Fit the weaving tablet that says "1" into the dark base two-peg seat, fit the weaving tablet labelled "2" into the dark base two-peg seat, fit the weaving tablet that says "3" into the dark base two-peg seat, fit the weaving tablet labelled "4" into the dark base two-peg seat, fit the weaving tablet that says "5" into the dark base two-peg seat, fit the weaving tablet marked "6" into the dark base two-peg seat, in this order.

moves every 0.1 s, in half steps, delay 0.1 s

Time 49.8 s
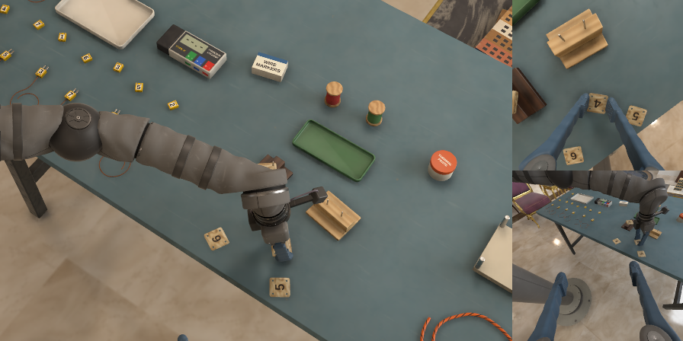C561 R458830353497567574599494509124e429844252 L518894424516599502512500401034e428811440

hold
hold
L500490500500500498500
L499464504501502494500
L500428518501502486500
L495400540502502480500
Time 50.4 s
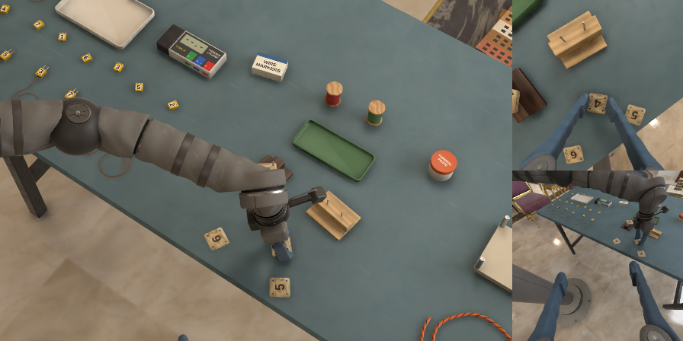C561 R458830353497567574599494509124e429844252 L518891424518598503511501401034e428810443

L491402572500502480500
L483418599500504484500
L479448624499504494500
L475474636500504502500
L475496634499504512500
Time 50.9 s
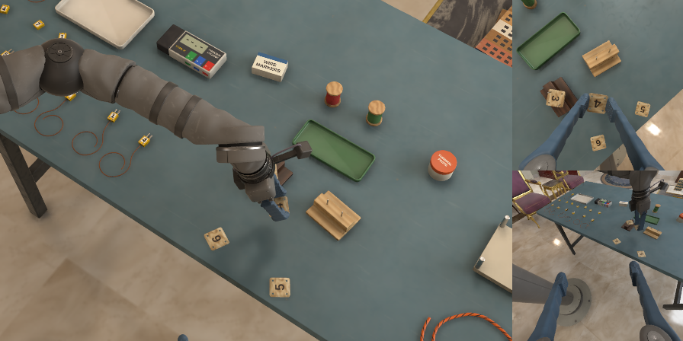C561 R458830353497567575599494509124e429844252 L516875441529596503509500400034e421801467

L475510624498504518500
L481522598498502520500
L485530570498502518500
L491528539
L496520520
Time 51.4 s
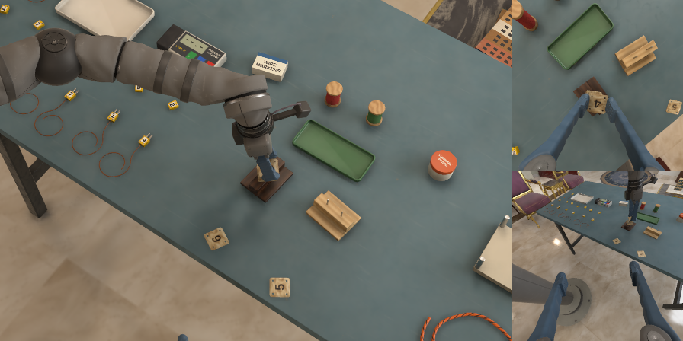C561 R458830353497567574599494509124e429844252 L512878461518598501507499400034e418800472

L498510508502500502500
L500506502
hold
hold
hold
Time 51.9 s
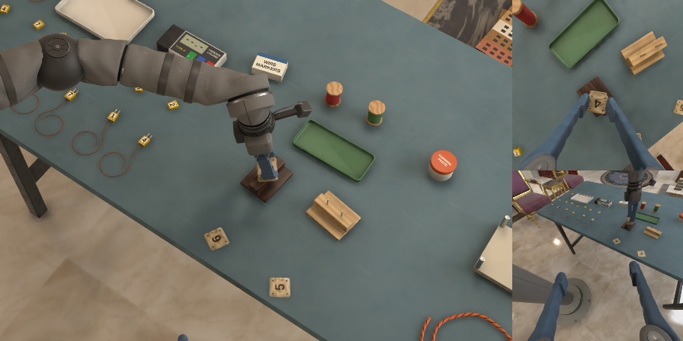C561 R458830353497567574599494509124e430844252 L511880463516599501507500400034e419801470

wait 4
L500502500
L500504500
L500508500500498500500
L500510498
L500512500
L500512500
